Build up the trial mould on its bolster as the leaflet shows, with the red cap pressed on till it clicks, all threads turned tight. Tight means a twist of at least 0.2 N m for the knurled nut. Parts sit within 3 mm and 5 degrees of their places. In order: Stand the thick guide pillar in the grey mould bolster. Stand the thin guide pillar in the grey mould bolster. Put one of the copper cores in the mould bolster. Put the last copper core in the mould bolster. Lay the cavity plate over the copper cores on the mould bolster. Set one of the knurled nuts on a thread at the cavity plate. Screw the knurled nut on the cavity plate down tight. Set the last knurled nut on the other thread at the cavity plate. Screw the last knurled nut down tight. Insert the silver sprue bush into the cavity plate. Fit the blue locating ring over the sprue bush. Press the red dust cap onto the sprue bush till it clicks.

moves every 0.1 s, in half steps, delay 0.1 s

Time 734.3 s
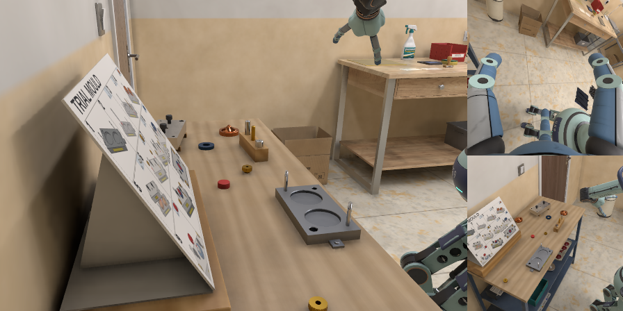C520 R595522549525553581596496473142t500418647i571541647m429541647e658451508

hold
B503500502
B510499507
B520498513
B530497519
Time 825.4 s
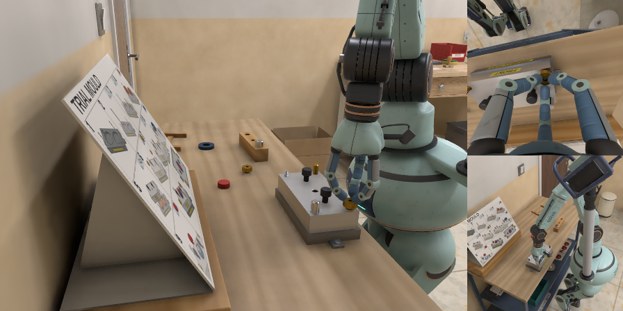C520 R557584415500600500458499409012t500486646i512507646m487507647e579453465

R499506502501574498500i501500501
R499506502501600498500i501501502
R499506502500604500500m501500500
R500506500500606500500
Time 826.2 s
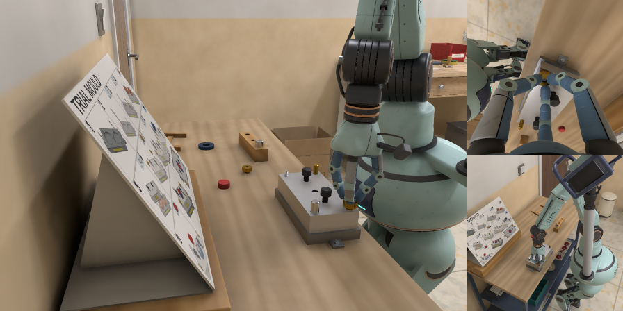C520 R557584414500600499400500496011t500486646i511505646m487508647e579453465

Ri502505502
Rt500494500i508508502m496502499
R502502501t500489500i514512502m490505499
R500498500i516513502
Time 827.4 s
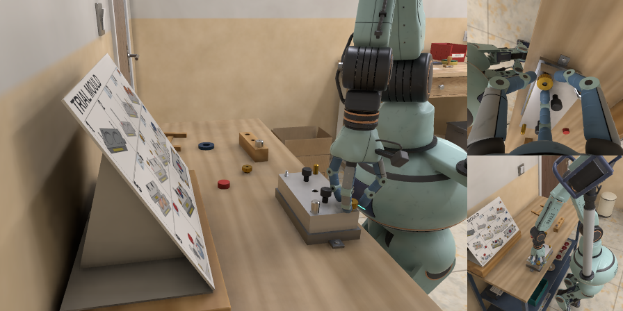C520 R557587415500600500400500497034t500475646i522513647m478512646e577454463

hold
Rt500504500i496498500
Rt500504500i496497500m504498500
Rt500504500i496497500m504498500
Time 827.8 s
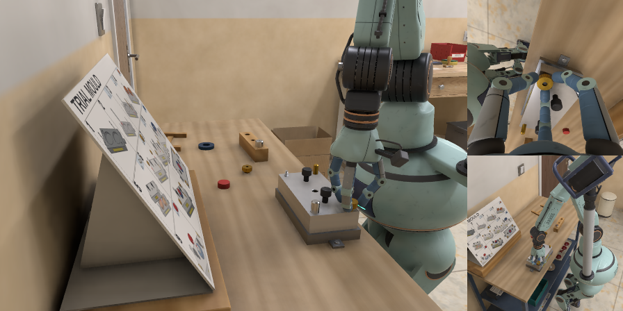C520 R557587415500600500400500497025t500480646i518510647m482510646e577454463

Rt500504500i496497500m501499500
Rt500504498i494497497m505497497
Rt500514493i482490489m518489489
Rt500519489i476486483m525486484
Ri477486485m524486485
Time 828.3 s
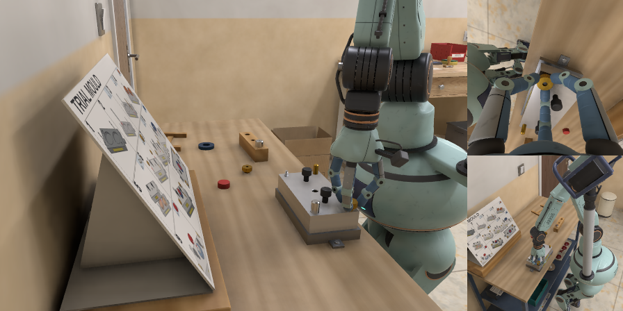C520 R557587415500600500400500497020t500482646i515509646m484510646e577454463

R500500500500512500500m522486486
R500500500500530500500t500518491i478487486
R500500500500544500500
R500500500500554500500
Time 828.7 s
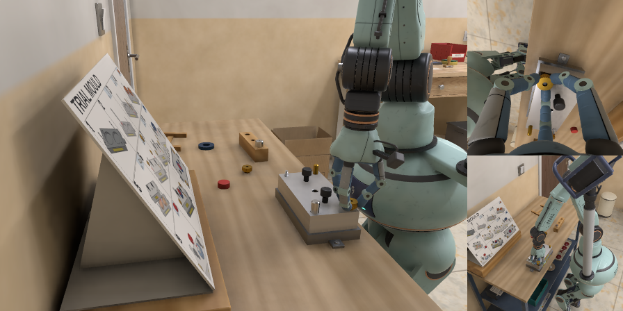C520 R557587415500600500401500517019t500482646i515509646m485510646e577454463

R500500500500558500500
R500500500500562500500t500519490i475487484m522484485
R498500499500562500500t500522488i472487481m524481482
R498500499500560500500t500524485i468486477m526479479
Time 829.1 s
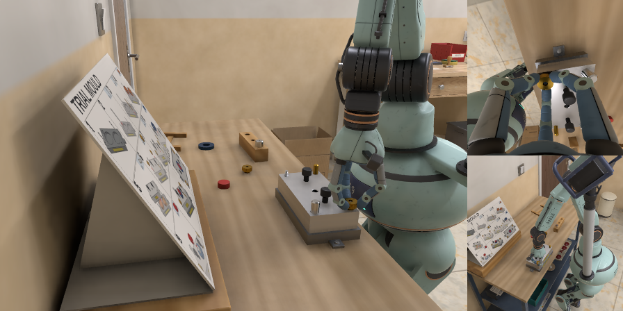C520 R557587415500600500419500559019t500482646i517506646m487511645e577454463

R498500499500548500500t500526485i466486476
R497500497500536500500i465487476m525479479
R497500497499522502500t500525485i464489476m524478479
hold
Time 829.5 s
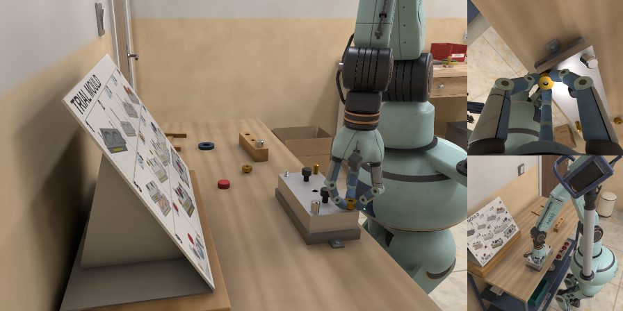C520 R558587415500600500438500578019t500482646i519505646m488511645e577454463

hold
Ri463490476m523477480
hold
R495500496500498500500t500513493i480493490m513489491
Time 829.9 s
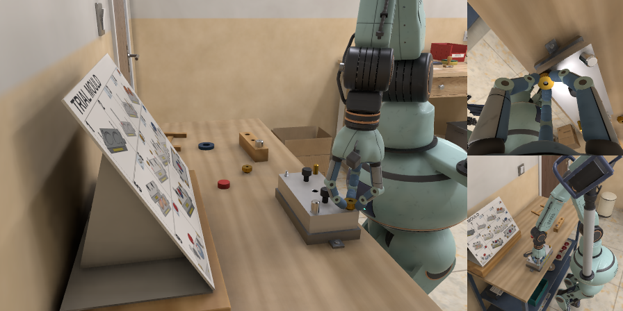C520 R558587415500600500438500579019t500482646i518506646m488510645e577454463

R495500496500490500500t500499500i500499500m501500500
R496500499500462500500t500498500i502501500m499502500
R497500497502420501500t500496500i503502500m498502500
R497502497502394501500i503501500m499502500
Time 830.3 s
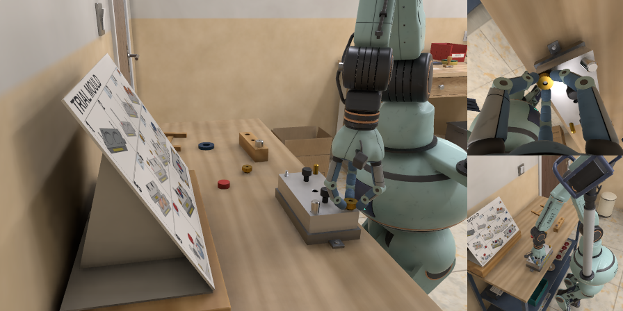C520 R557587415500600500417500555025t500479646i520507646m485512646e577454463

R498502499500388500500
R500500500500410500500m499501499
R502498501500456500500
hold
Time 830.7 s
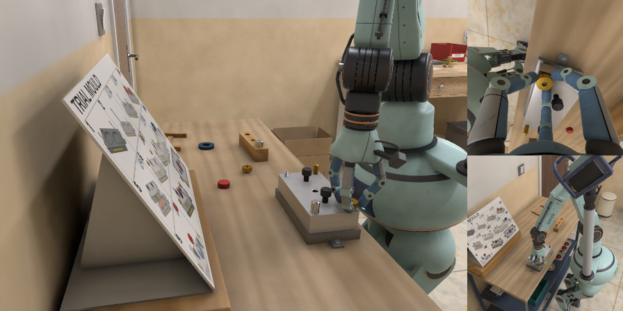C520 R557587415500600500400500497028t500478646i522507646m484513645e577454463

R500500500
Ri500502500m498500501
Rt500503501i493502500m499497502
hold
Rt500504501m501497501
Rt500499500i495498500m504497500
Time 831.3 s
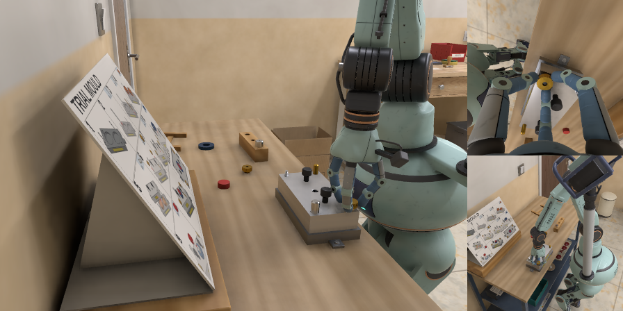C520 R557587415500600500400500497024t500479647i517510647m482511647e577454463

Rt500499500i499500500m504497500
Rt500506497i494497497m506497497
Rt500517493i481489489m518490489
Rt500525487i471484479m528484479
R500500500500510500500t500520490i475486484m523487485
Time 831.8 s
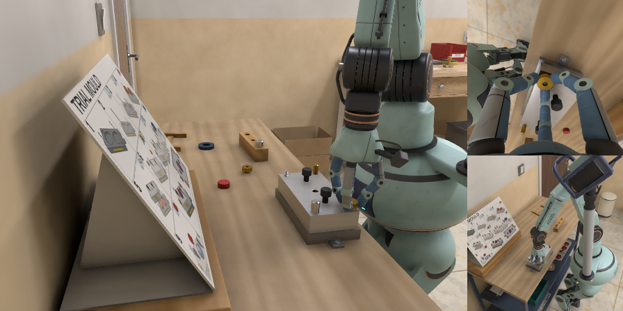C520 R557587415500600500400500497019t500482646i516509646m485509646e577454463

R498500499500528500500
R498500499500544500500t500520489i474486482m524486484
R498500499500556500500t500523487i470485479m525484481
R498500499500560500500t500525485i466486476m527481479
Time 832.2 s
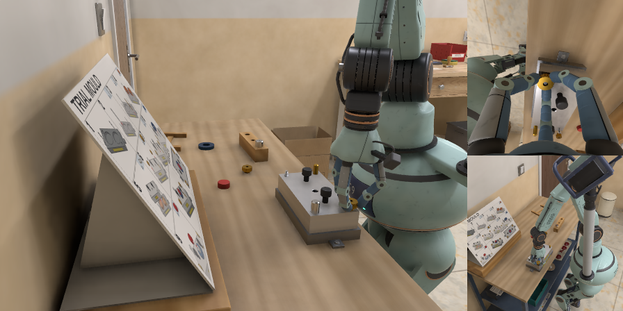C520 R557587415500600500404500526019t500482646i517505646m488512645e577454463

R498500499500564500500t500526484i465487474m527478477
R500498500500562500500t500526485i465490476m526476477
R499498502500560500500i465493477m524474477
R499498502500550500500i463495477m522472478
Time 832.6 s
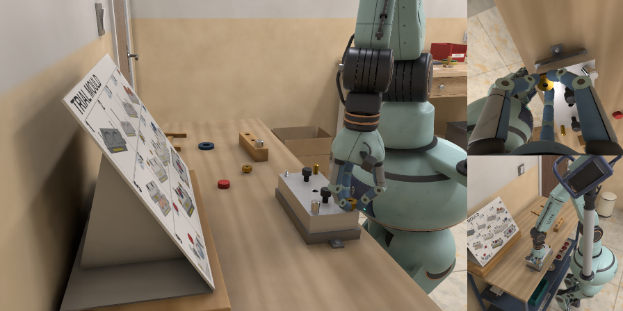C520 R557587415500600500425500567018t500483645i518500645m492516645e577454462

R497498500500536500500i462498477m520469478
R497498500500522500500t501525485i462500477m518467477
Rt501525485i462501477m518466477
Rt501525485i461502477m517465477
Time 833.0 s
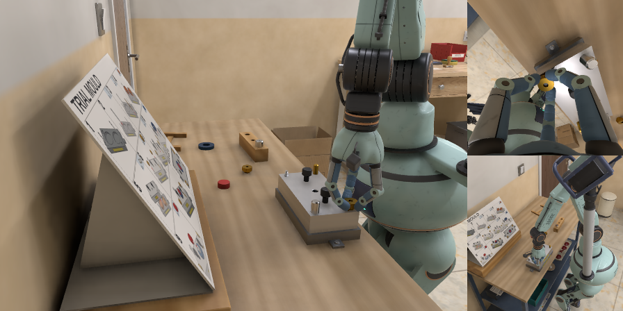C520 R558587414501600500438500578018t500483645i518499645m493516644e577454462

Rt501525485i461503477m516464477
Rt501525485i460504477m516463477
R497496503499498502500t501513494i477500490m511480490
R499498502499490502500t500501500i500499500m501500500
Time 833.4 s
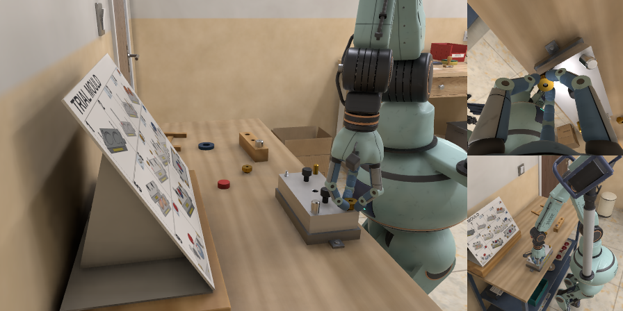C520 R557587414500600500438500578018t500483645i517500645m492516645e577454462

R499498502502464501500t500498500i502501500m499502500
R499498502502424501500t500496500i503502500m497502500
R499500502500394500500t500497499i503502499m497502499
R500500500500386500500
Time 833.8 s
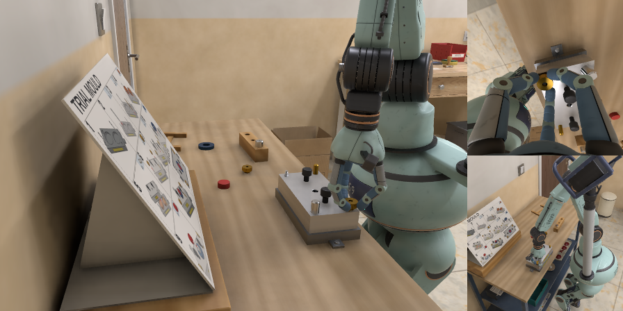C520 R557587415500600500407500536026t500479646i521501645m489518645e577454463

R500500500500414500500
R500500500500460500500i501502500m498500500
Ri500504501m496499501
R498500499i500503501
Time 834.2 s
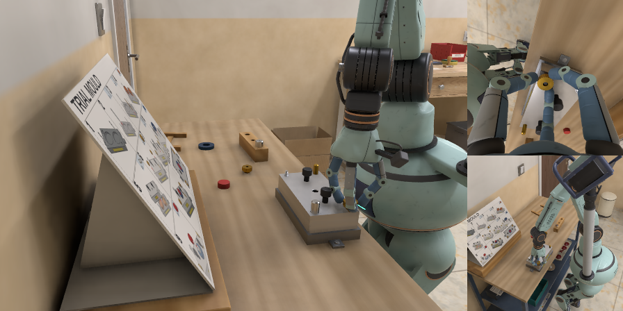C520 R557587415500600500400500497027t500478645i522503645m486516645e577454463

Rm497501501
Rt500501501i496505501m496495502
Rt500502501i494504501m498494502
Rm500495501
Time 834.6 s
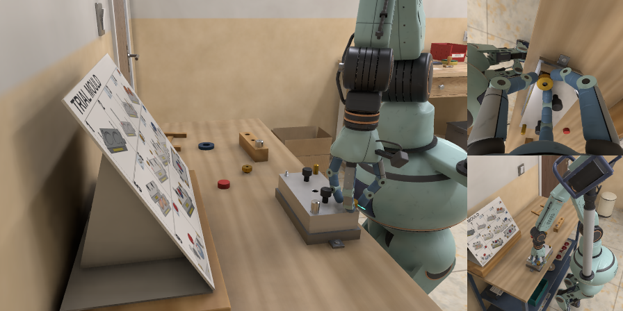C520 R557587415500600500400500497026t500479646i519509646m482512647e577454463

Rt500504500i495500500m504496500
Rt500499500i495498500m505497500
Rt500503499i495498498m505497498
Rt500513494i483490490m517490490
Rt500523488i472484480m528484479
Rt500526484i468482475m532482474
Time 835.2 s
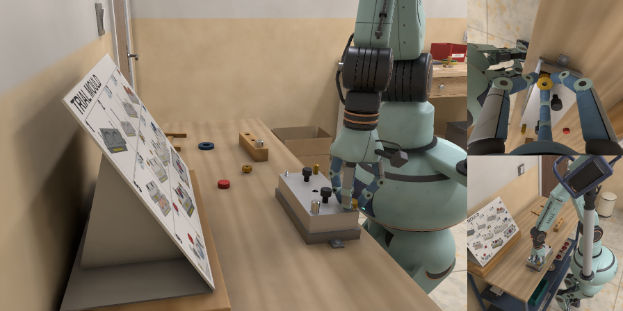C520 R557587415500600500400500497020t500481646i516508646m484509647e577454463

R500500500500514500500t500525485m531482475
R500498500500534500500i469482476m530482476
R500498500500548500500t500524486
R500498497500556500500i468484476m529482477
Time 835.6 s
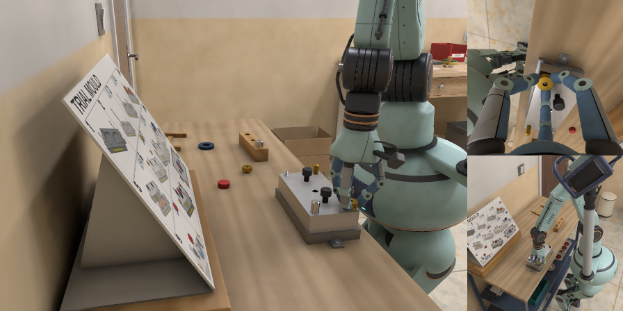C520 R557587415500600500401500514019t500482645i517507646m487509645e577454463

R500498497500562500500i466486476m527480478
R498498496500564500500i464488476m524478479
R497498497500562500500i463490475m523476479
R500498500500556500500t500523487i466493478m522474479
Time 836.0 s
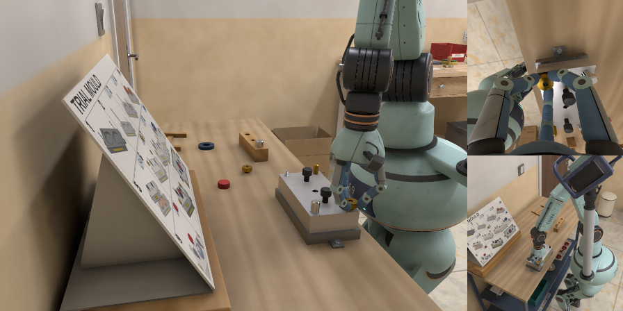C520 R557587415500600500417500556018t500482645i517501645m490514645e577454463

R500498500500546500500i467496479m521473479
R499496502500532500500t500524486i465498478m520470477
R499496502500518500500i464499478m519468477
Rt501524486i464500478m519467477
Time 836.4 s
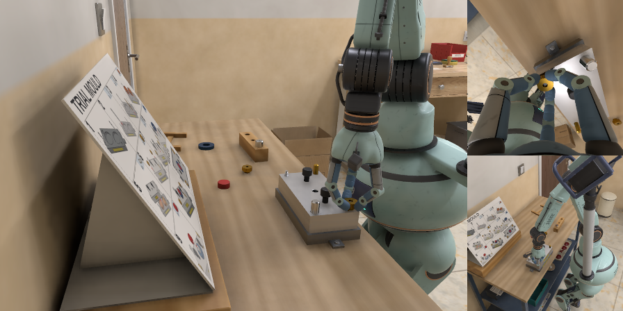C520 R557587414500600500438500578018t500483645i517499644m492515645e577454462

Rt501524486i464501478m518466476
Rt501524486i463502478m518465476
Rt501521488i467498480m520470478
R499498502499494502500t500509496i485498494m508486494
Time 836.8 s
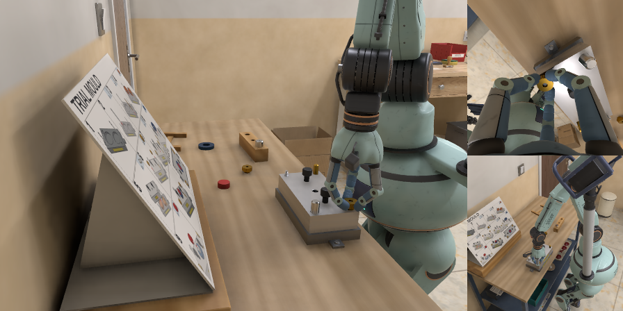C520 R557587414500600500438500579018t500483645i517499644m491515645e577454462

R499498502499484502500t500499500i501500500m500501500
R500496500500452500500t500497500i502501500m498502500
R500498500500412500500t500496500i503503500m497502500
R500500500500390500500
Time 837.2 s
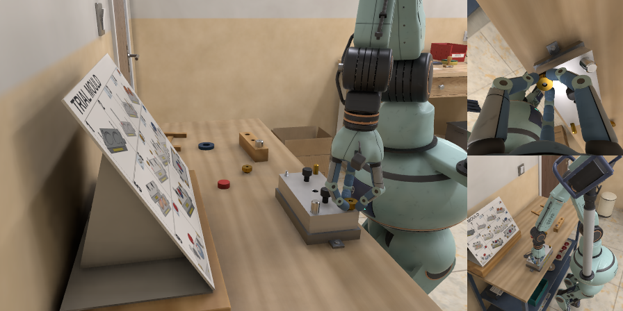C520 R557587415500600500419500559024t500480645i519500645m489517646e577454463

R500500500502388501500
R500500500502424501500t500500499
R500500500500470500500t500502500
R500500500i501501500m498502500
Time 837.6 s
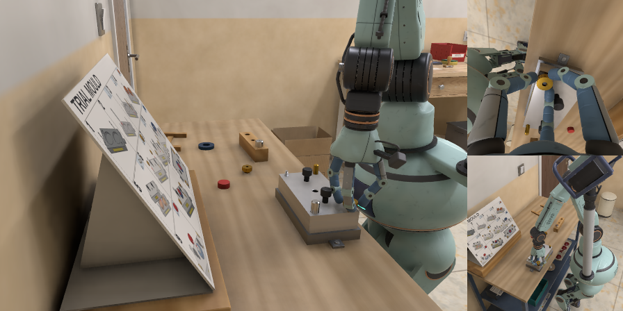C520 R557587415500600500400500498026t500478645i521502645m487515646e577454463

Rm498503500
Rm498504500
Rt500502501i494506501m498494501
hold
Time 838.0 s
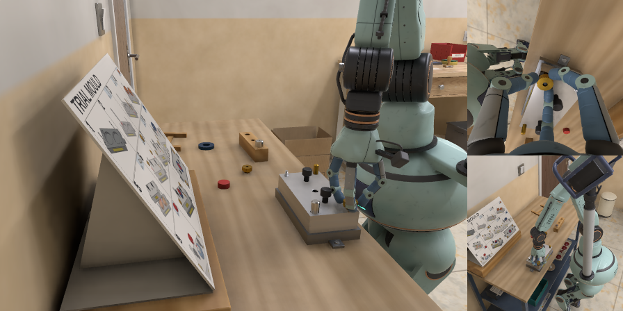C520 R557587415500600500400500497026t500479645i522503645m486516645e577454463

Rt500503501i494504501m499494501
Rt500501500i498501500m499498500
Rt500511494i486492492m513491492
Rt500521488i475485482m525485483
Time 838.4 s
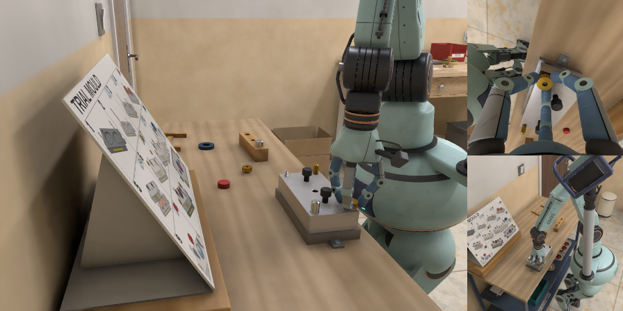C520 R557587415500600500400500497022t500481646i517508646m485511646e577454463

R499500502500504500500t500526484i469481475m531481476
R500500500500520500500t500525485i471481477m529482478
R500498500500538500500
R500498500500550500500m526481479
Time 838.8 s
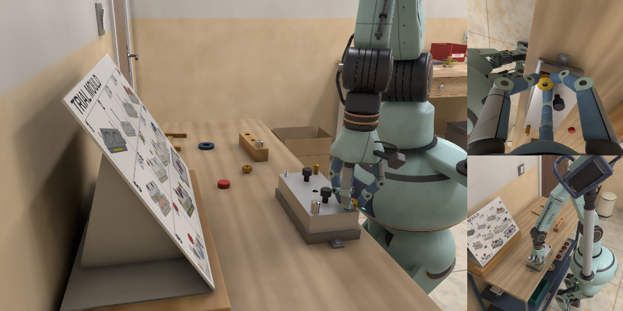C520 R557587415500600500401500512019t500482645i517506645m489513645e577454463

R498498499500558500500t500524486m524480480
R500498497500562500500
R500498497500564500500
R498498499500560500500
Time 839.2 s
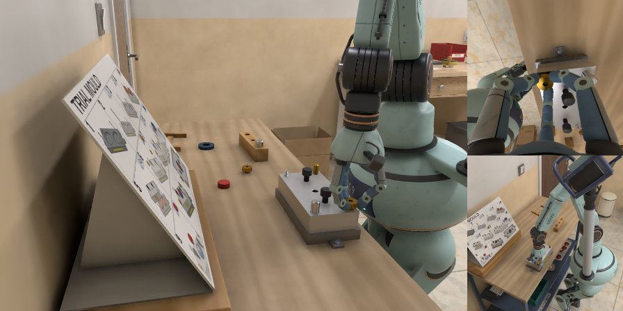C520 R557587415500600500416500555019t500482645i517505645m490513644e577454463

R498498499499554502500
R498498499499540502500
R498498499500526500500m522479480
R497498497500514500500i467486477m520477481
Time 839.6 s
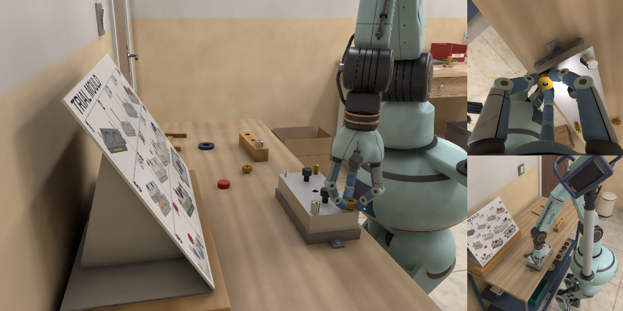C520 R558587415500600500437500578019t500482645i519503645m492514644e577454463

hold
hold
R495498496500492500500t500518491i475490486m515483488
R495498496500478500500t500505498i492497497m504495498
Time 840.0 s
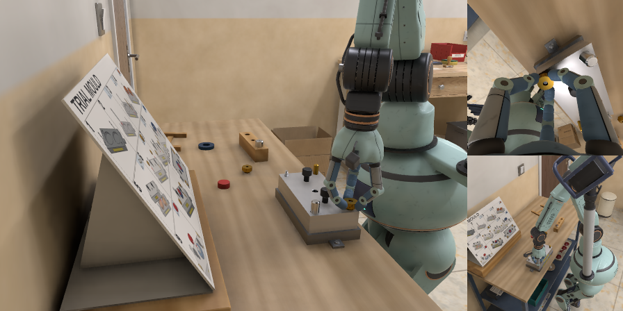C520 R558587415500600500437500578020t500482646i519503645m492514644e577454463

R497498497502442501500t500499500i501500500m499501500
R497498497500404503500t500497500i503501500m498502500
R500500497500386500500t500497499i504500499m499502499
R500500500500392500500
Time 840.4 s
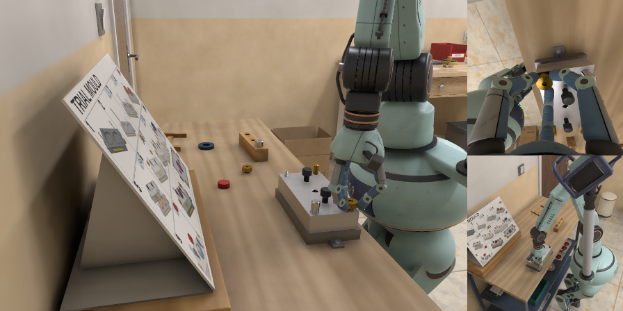C520 R557587415500600500404500527026t500478646i521505646m488516645e577454463

R500500500500432500500t500499500
R500500500500476500500t500501500
Rm499502500
hold
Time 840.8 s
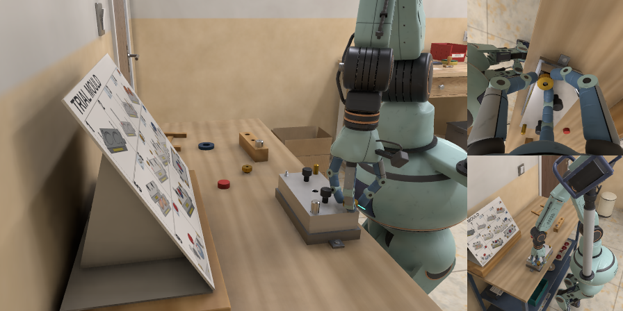C520 R557587415500600500400500497027t500478645i523505645m487515644e577454463

Rt500502501i495505501m493497502
hold
Rt500503501i495504501m494497502
Rt500498501i496500501
Rt500498500i496499500
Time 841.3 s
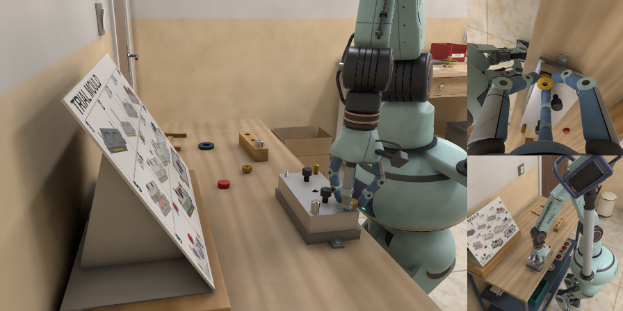C520 R557587415500600500400500497026t500480647i518510646m481512646e577454463

Ri496498500
Rt500506498i495497498m505497498
Rt500516494i484491491m517490492
Rt500524488i474485481m527484482
Rt500519490i477487484m521487487
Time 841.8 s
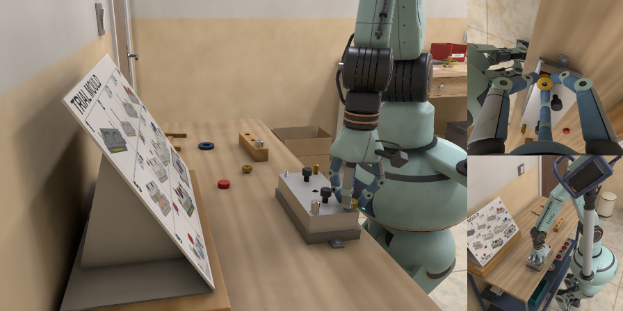C520 R557587415500600500400500497020t500482646i515509646m485509645e577454463

R500500500500502500500
R500498500500518500500t500519490i475486483m521488486
R500498500500538500500t500521488i473484480m524486483
R500500500500552500500t500524486i470483477m526484481
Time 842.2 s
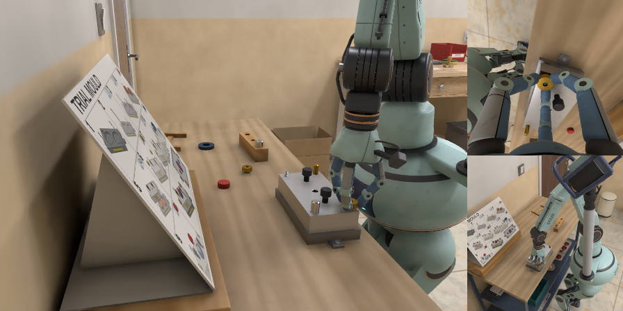C520 R557587415500600500401500511019t500482646i516507646m486511645e577454463

R497498500500558500500t500525485i468484475m527482479
R499498502500560500500t500519490i472489483m520484486
R500498500500562500500i472493483m518482486
R499498502500562500500t500522488i468493480m519478483
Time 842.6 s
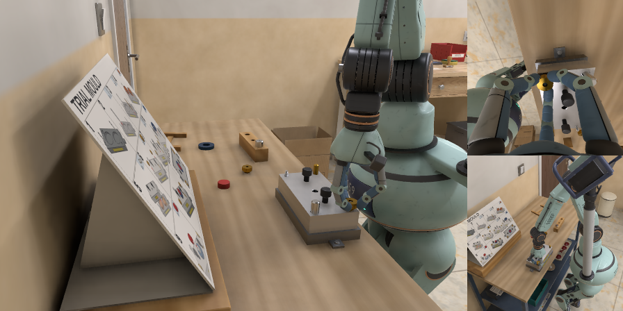C520 R557587414500600500416500554019t500483645i517502645m490514644e577454463

R499498502500554500500t500524486i465494477m521475480
R499498502500542500500i464496478m519473481
R499498502500530500500t501524486i463499478m517471481
Rt501524486i463501478m515469481
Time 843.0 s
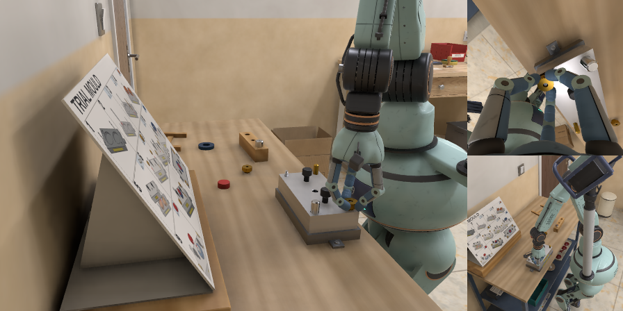C520 R557587414500600500437500578018t500483645i516498644m493517644e577454462

Rt501524486i464503479m515467480
R503496505t501524486i466505480m516466479
Rt501524486i466506481m516465479
Rt501518490i473503485m514471484
R503496505500494500500t500506497i492499496m507491496
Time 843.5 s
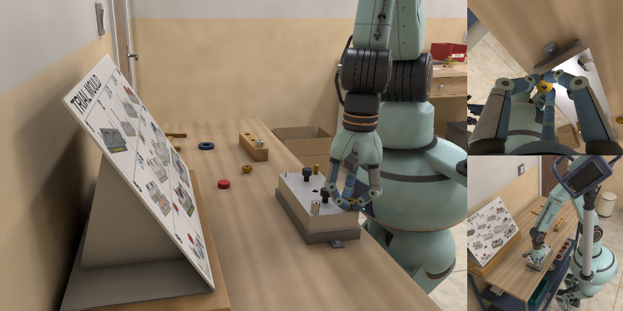C520 R557587414500600500438500579017t500484645i514498643m491517644e577454462

R505496507500478500500t500499500i501500500m500501500
R503498505500440500500t500497500i502502500m498501500
R502498504502404501500t500497500i502502500m496502500
R502498504502386501500
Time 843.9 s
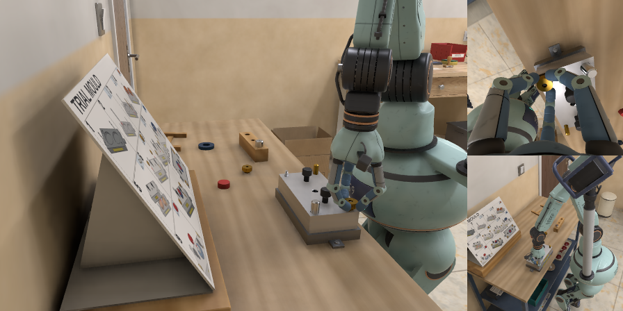C520 R557587414500600500411500546024t500480646i518500645m489518644e577454463

R500500503500394500500i500500499m499501500
R500500500500434500500
R500500500500476500500t500500499i498499498
Ri497498498
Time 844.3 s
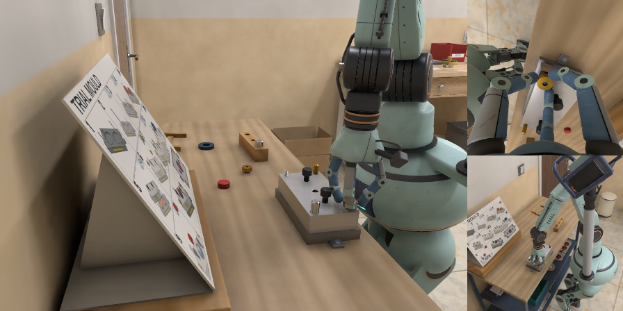C520 R557587415500600500400500497026t500479645i521502645m486516645e577454463

Rt500501500i496497498
Rt500501502i498508501m498494502
Ri498509502
Rt500500501m499494502
Rt500498500m502495500
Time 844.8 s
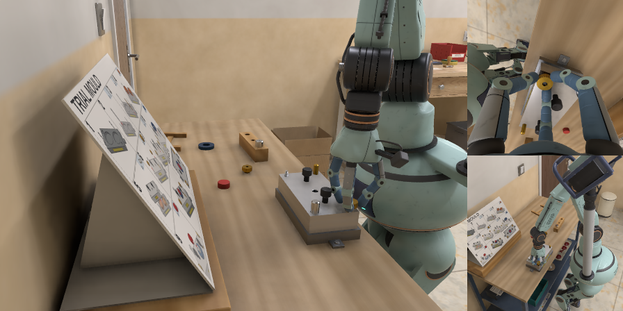C520 R557587415500600500400500497025t500479647i519510646m483511647e577454463

Rm504496500
Rt500506498i494497498m506496497
Rt500514495i485491493m515491492
Rt500519491i479488487m521487485
R501500498500502500500t500519490i478487486m523486483
